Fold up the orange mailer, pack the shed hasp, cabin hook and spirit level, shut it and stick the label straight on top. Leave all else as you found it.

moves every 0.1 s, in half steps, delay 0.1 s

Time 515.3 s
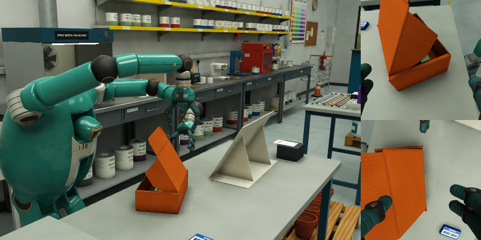C514 R503588597499600500599501484076t500453645i512546647m488545647e436531559 L498621633462555426415511551126t500573646i512428647m488428647e464568724

L501496481486474560500e492578494
L498500480487474562500e486582496
L501496481484472561500e479578500
L499496482484472561500e471578502
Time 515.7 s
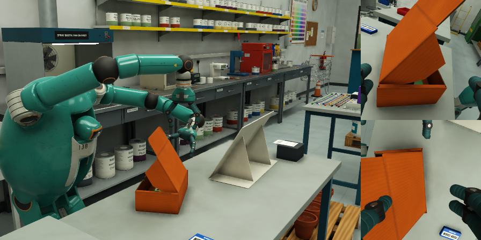C514 R503588597500600500599500484076t500453645i512546647m488545647e437531561 L498619629459527413410474534126t500573646i512428647m488428647e462586722

L498498480484474561500e466580504
L496496480485474556500e462574505
L499498490492484536500e472544504
Le490512501
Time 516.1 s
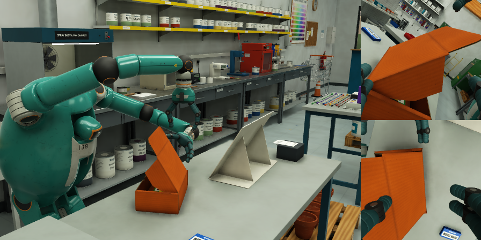C514 R503588597500600500599500484076t500453645i512546647m488545647e437531561 L498618625471502404423440522126t500573646i512428647m488428647e455603723

hold
hold
R488504501 L490502480499500488500e496514495
R476510503 L481506464496500478500e492530486
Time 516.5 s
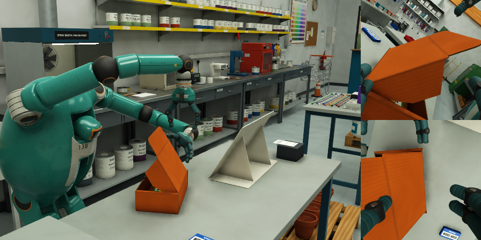C514 R503588598500600500599500484076t500453645i512546647m488545647e437531561 L498618625471501404424439522126t500573646i512428647m488428647e454605723

R472512504 L484506461497500484500e492532481
R474510503 L492502465e496528478
R474512503 L494500466e497526476
R474512505 L495500468e497524474
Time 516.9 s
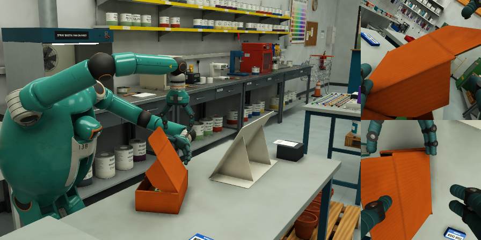C514 R497591598500600500599500484076t500453645i512546647m488545647e435528556 L495619616471502404418447523126t500573646i512428647m488428647e453611719

R484508503 L495500468e497524474
L495500468e497524474
L496502480
hold
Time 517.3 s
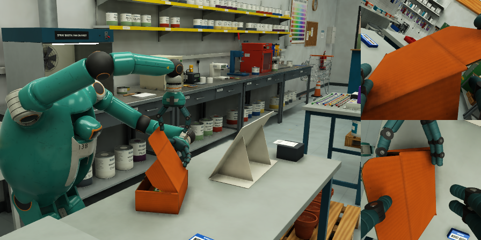C514 R494592599500600500599500484076t500453645i512546647m488545647e434527553 L494619610471502404418447523126t500573646i512428647m488428647e452616713

hold
hold
R478512504 L500500500501500502500
R459524508 L500502500501500504500
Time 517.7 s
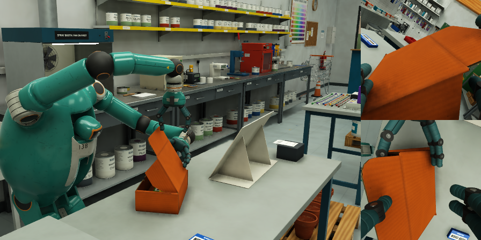C514 R493592599500600500599500484076t500453645i512546647m488545647e434527553 L494619609471502404418447523126t500573646i512428647m488428647e452617713

R457526509e488486481 L498502501500500506500
R462524507e490488486 L496504501
R464526506e494494487 L494506502499500496500
R466528506e495494491 L490508501499500488500
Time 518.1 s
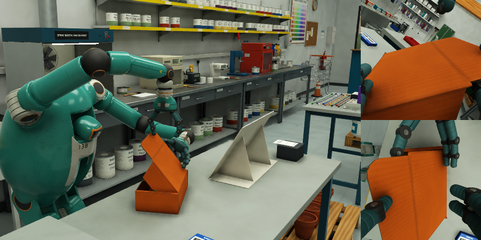C514 R483599600500600500599500484075t500454645i512546647m488545647e431524548 L493620610471502404419445523126t500573646i512428647m488428647e451617713

R468530505e495496489 L486510502497500482500
R471526507 L487510504496500480500
R480520504t500498500
R490510503
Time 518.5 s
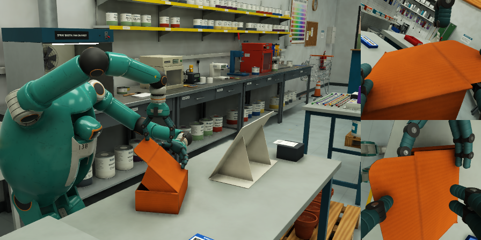C514 R478604601500600500599500484074t500455645i512546647m488545647e430523547 L490622610472503404414456524126t500573645i512428647m488428647e449619714

R488514501498500494500t500497500 L502500499
R482520503497500490500
R480522504496500487500t500496500 L502500499499500498500
R482526503498500486500 L502502499499500496500
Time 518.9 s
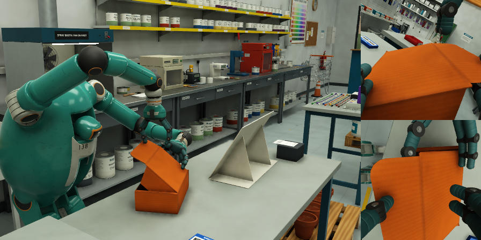C514 R475606602505600499599495484073t500456645i512546647m488545647e430522546 L490623610472504404413457524126t500573646i512428647m488428647e449619714

R486530502497500484500t500494501 L502502499501500496500
R488532501497500484500t500493501 L502500499501500498500
R492532502497500482500t500492501 L504500499499500498500
R494532502497500484500 L506500498500500500500m500500499
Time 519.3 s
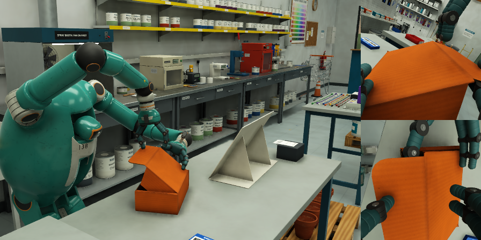C514 R473611602516599497597484484073t500456645i512546647m488545647e428520546 L490625610472505404411463524126t500572646i512428647m488428647e449620714

R498534501499500488500t500492500e504498520 L506500498501498502500t500502499
R504536501498500492500t500491500e506500519 L508500498499498502500
R510536499 L508500498499500504500
R513530496 L506502498t500505498
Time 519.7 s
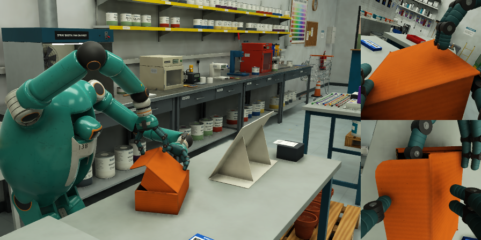C514 R473617602522597496596477485078t500450645i512546647m488545647e428519549 L492626610472505404409466524125t500570647i512428647m488429646e449621713

R510520497 L504500499
Rt500499500 Lt500507497
Rt500500501 L499496498501500504500t500508497
Rt500501501 Lt500509497m500500501
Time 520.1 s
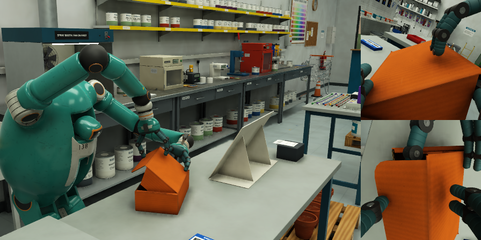C514 R475619602522597496596477485080t500448645i512546647m488545647e430521550 L493627610472505404409466524124t500569646i512428647m488428646e449621712

R500504500t500502501 Lt500509497
R496492501499500498500t500502500 L498496501t500510497
R492480500500500500500t500502500 L498496501
R492472500501500502500t500503500 L500500500501500502500
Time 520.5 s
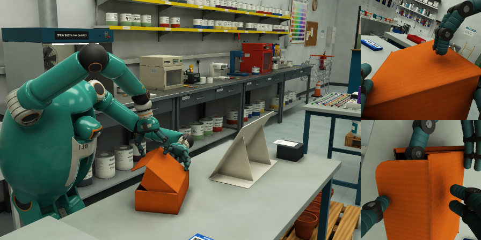C514 R474618602522598496596478485079t500450646i512546647m488545647e429520550 L493626610472505404409466524126t500572646i512428647m488428647e449621712

R494468500501500502500t500503500 L503504503501500498500t500508497
R502466499501500502500t500503500 L505504517501500498500
R508466498501500504500t500503500 L508504535501500498500t500497501
R510466499501500504500t500503500 L512504542501504498500t500494502
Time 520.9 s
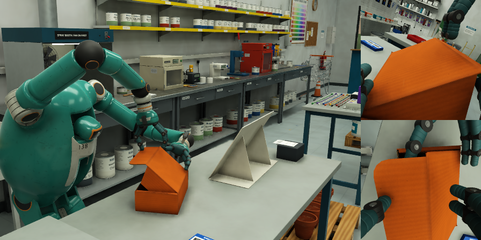C514 R473611602519598497597481484076t500452645i512546647m488545647e427518547 L493626612472505404409467524126t500580643i512428647m488428647e449620712

R510468499t500501500 L519506538503508497500t500494502
R508478498499500502500 L531512522507516496500
Rt500499500e497494505 L537520506511524495500
R500500500500500500500 L523534493509520495500
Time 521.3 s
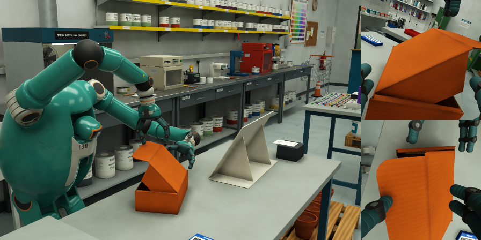C514 R474605602517599497597483484075t500454645i512546647m488545647e426517546 L499629619462511408411469534126t500574645i512428647m488428647e456615708

L502544485
Rt500499500 L487546485
R500500500 L483542486
L481524493
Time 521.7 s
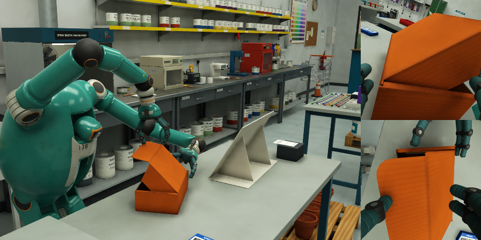C514 R474605602517599497597483484075t500453645i512546647m488545647e426516547 L498638616458513410412470536126t500574645i512428647m488428647e457617702

L481508499
L486502502
L494500502m500501500
L498500501500502500500m500502500
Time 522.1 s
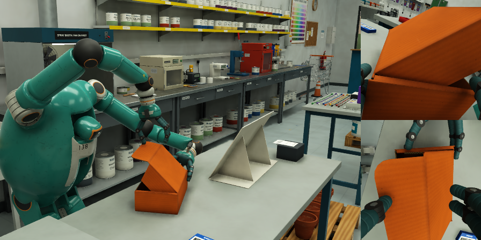C514 R474605602517599497597483484076t500453645i512546647m488545647e426517546 L495640616459513410412470536126t500574645i512428647m488426646e455619704

Lm500503500
Lm500503501
R498502501 Lm500504501
R494512500
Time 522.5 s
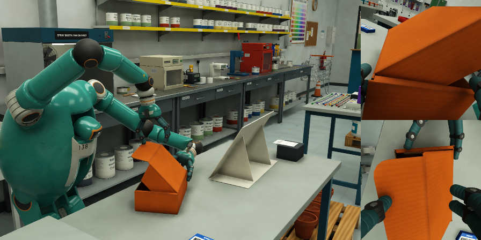C514 R474605602517599497597483484076t500453645i512546647m488545647e426517546 L495640616458513410412470537126t500574645i512428647m488426646e455619704

R489524499500498500500 Lm500504502
R487530500
R488530501
R488530501
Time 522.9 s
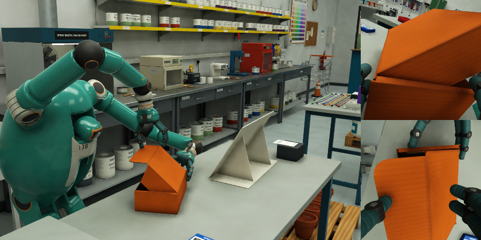C514 R472610602517599497597483485076t500453645i512546647m488545647e427518546 L495640616458513410412470537126t500574645i512428647m488428647e455619704

R488530501499500498500 Lm500503501
R490530501
R492530502
R494532502e507506508
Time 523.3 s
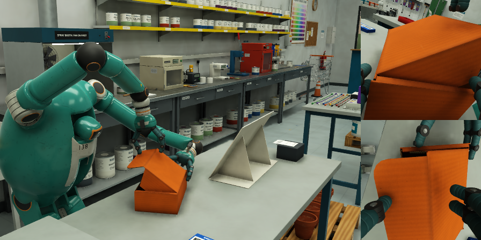C514 R469617602517598497597482485076t500453645i512546647m488545647e428519547 L495640616458513410412470537126t500573645i512428647m488428647e455619704

R496532501e508508512
R500530500499500498500
R506530498
R514526498501500496500t500502500
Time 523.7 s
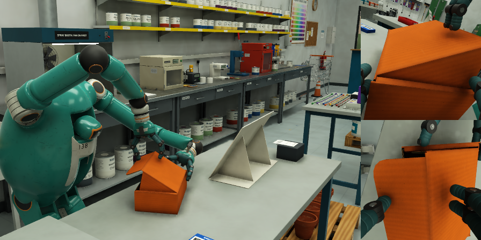C514 R469623602518598497597482485077t500451645i512546647m488545647e430521550 L495639616458513410412470537126t500573645i512428647m488428647e455619703

R524520495
R530510495498500494500
R532500495t500505501
R534498494502500506500t500507501
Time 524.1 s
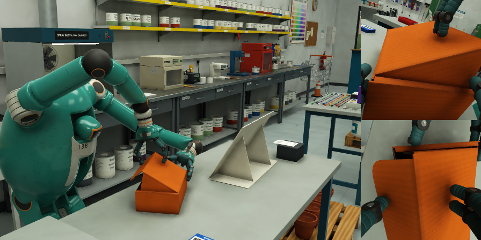C514 R473627602520598496597480486080t500448645i512546647m488545647e432525550 L495639616458513410412470536126t500573645i512428647m488426646e455619703

R536504494503500516500t500508501
R536510494504500522500t500509501 Lm500506502
R532512495505500526500t500510500 Lm500507502
R520506496503500518500
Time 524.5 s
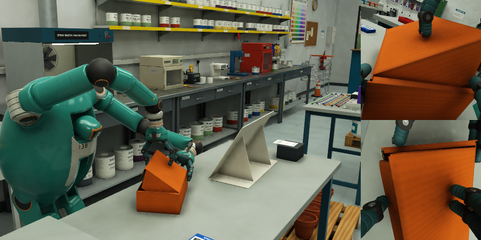C514 R479628601506600499599494485078t500450646i512546647m488545647e435532548 L495639616458513410412470536126t500573645i512428647m488426646e455619703

Rt500509500 Lm500508502
R504500501t500508500 Lm500508503
hold
hold
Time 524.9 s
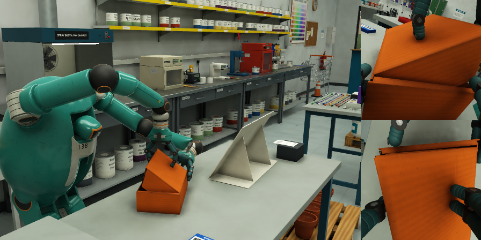C514 R481629601501600499599499485076t500453646i512546647m488546647e437537549 L495639616458513410412470536126t500573645i512428647m488426645e455619703

R502500499 Lm500509503
Rt500506499 Lm500509503
R502502499499500498500 Lm500510503
R499510498499498488500e495484504
R495520497498498480500t500505500e491474505
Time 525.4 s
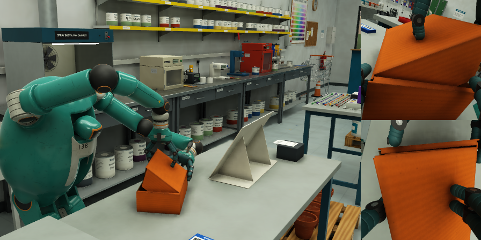C514 R481629601502600499599498485074t500454645i512546647m488546647e437537549 L496640616459513410412470536126t500573645i512428647m488426646e455619703

R491522498496498480500t500504500 Lm500510504
R487522500497498484500t500503500
R486520502499500490500 Lm500511504
R486518502t500502501i500499500
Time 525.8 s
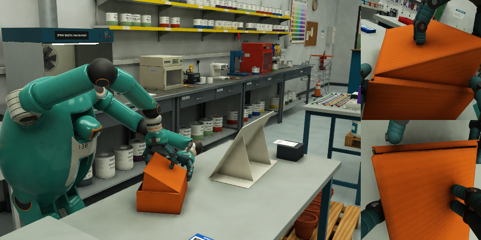C514 R479633600515599498598484487075t500455645i512547647m488547646e436532550 L496640616459513410412470536126t500573645i512428647m488427646e455619703

R490512501
R494508500i500496500m500496500
Rt500504500i500497501m500497501
Rt500507499i500494500m500494500
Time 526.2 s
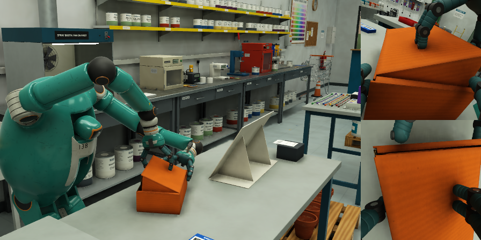C514 R478635601518598497597482487080t500453646i512549646m488550646e435531551 L496640616459513410412470536126t500573645i512428647m488428647e455619703

R500500500500500500500m500494501
Lm500510502
Rt500506500 Lm500509502
hold
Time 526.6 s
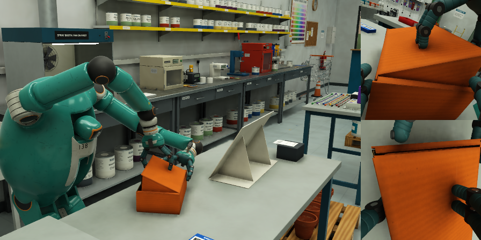C514 R478634600519598497597481487077t500454645i512548646m488548646e435531551 L496640616459513410412470536126t500573645i512428647m488430647e455619703

R500500500500500500500 Lm500507502
hold
Lm500506502
hold
R500500500500500500500
Lm500505502
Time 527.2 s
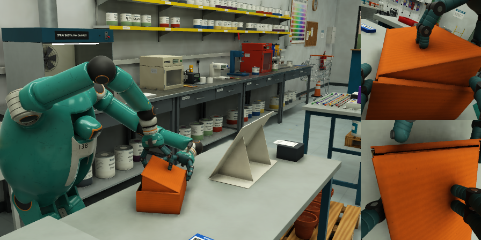C514 R478634600520598497597480487076t500454646i512547646m488548647e435530552 L495640616458513410412470536126t500573645i512428647m488430647e455619703

hold
hold
Lm500505501
R502502499501500504500t500503500i500499500m500498500 L503498503500500500500
R502506499501500512500t500501500i500499500m500499500 L510494512500498500500m500504501
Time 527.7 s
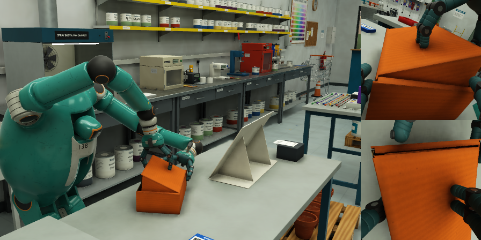C514 R478634600520598497597480488076t500454646i512546646m488548647e435530552 L495640616458513410412470536126t500573645i512428647m488430647e455619703

R500510500503502518500t500499500i500501500m500501500 L514488521500496500500
R496514499503500518500t500498500i500503500m500503500 L516482525501496502500m500501501
R496514499503500518500t500498500i500504500m500504500 L514476525m500497499
R498512499503500518500t500495500i500507501m500507501 L514470527m500496499
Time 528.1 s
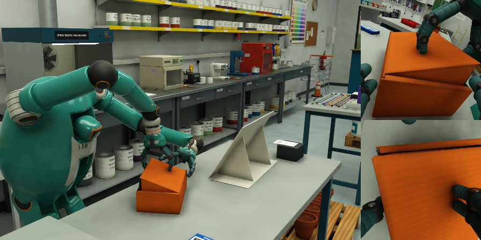C514 R477635601510600498599490487083t500449646i512549646m488550646e436534550 L498636620461513409411469534126t500573645i512428647m488432648e455617706

R496514499503500518500t500490500i500511501m500511501 L512468528m500496499
R494512500503500518500i500511500m500510500 L512466526
R496512499503500516500t500496500i500508500m500508500 L509472522
R498510499502500514500
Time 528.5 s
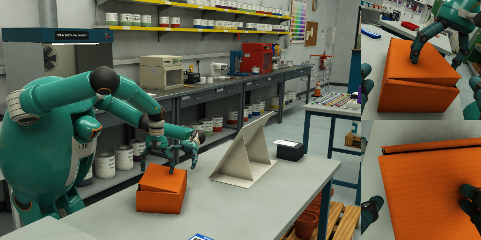C514 R476636601499600500599501487103t500440646i512560646m488561646e438539548 L501629626461513409411470534126t500573645i512428647m488428647e456614710

R496512499501500512500
Ri500498500m500501500
R499506498i500496500m500499500 L502500499
Ri500496500m500498500
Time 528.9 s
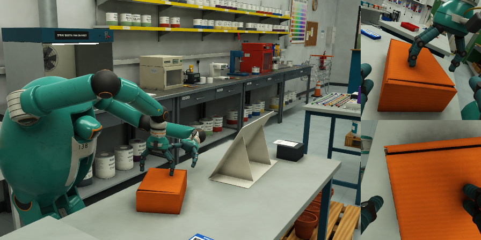C514 R476637601494600501599506487105t500441646i512562646m488564646e439542548 L501628627460513409411469534126t500573645i512428647m488428647e456613711

Ri500496500m500497500
Rm500497500
Rm500497501
Ri500497501m500496501 L502502499
Ri500497501
